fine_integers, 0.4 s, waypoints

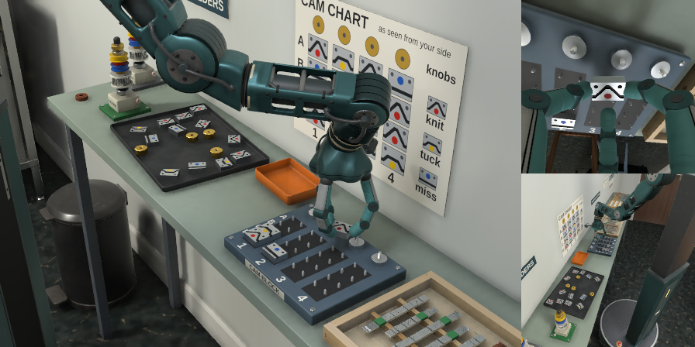R 514 -11 70, -1 -18 -98, 43 -89 15, 32, tips 0 -28 152, 24 14 152, -15 9 149. Base. Camera 462 -976 729, -7 86 -50, 100 7 -1
51361,-1073,6972,28972,6550,-730,3200,0,-2789,15250,2372,1370,15230,-1526,881,14915,0,0,0

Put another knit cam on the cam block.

50228,-3328,5726,30189,2209,-2355,1707,0,-2079,15027,1573,870,14930,-1627,882,14915,-34,0,0
